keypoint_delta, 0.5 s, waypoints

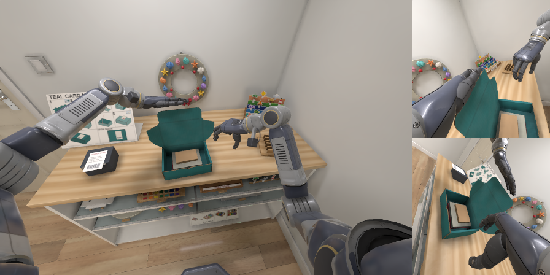R 83 425 443, -10 97 20, -87 -19 46, 72, tips 15 3 124, 24 90 125, 7 90 125, -10 40 66, -22 39 60. L -142 351 506, 43 90 -4, -64 28 -71, 29, tips 56 -104 74, 27 -143 96, 4 -153 102, -18 -145 97, -40 -123 85. Base. Camera 1427, 0 67 74, 100 0 0

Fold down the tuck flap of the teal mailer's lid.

R528500509493491566476481509t500500500i500499500m500501500r500501499l500500500 L504524476500500505500499504t500499500i500500500m500500500r500500500l500500500 B500500500
